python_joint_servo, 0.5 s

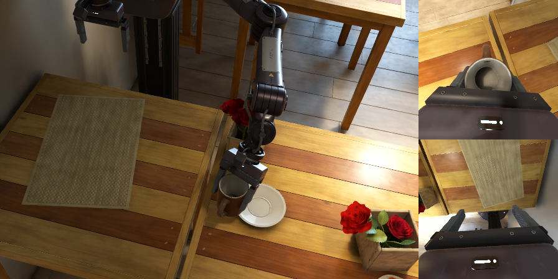R joints 160 -5 -136 95 -25 65 -160, 443 40 1137, 0 0 -100, 0 -100 0, 110. L joints 82 54 -84 49 -58 12 64, 684 459 906, 48 -21 -85, -39 -92 0, 79. Torso joints 697. Camera 1345 498 1892, -65 -11 -76, -23 97 6
right.servo_j([2.785, -0.091, -2.372, 1.650, -0.445, 1.130, -2.794])
right.gripper.move(0.110)
left.servo_j([1.433, 0.944, -1.471, 0.863, -1.012, 0.205, 1.118])
left.gripper.move(0.079)
torso.move(0.697)

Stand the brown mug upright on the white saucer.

right.servo_j([2.783, -0.089, -2.375, 1.651, -0.444, 1.129, -2.796])
left.servo_j([1.388, 1.023, -1.500, 0.724, -1.020, 0.365, 0.898])
left.gripper.move(0.060)
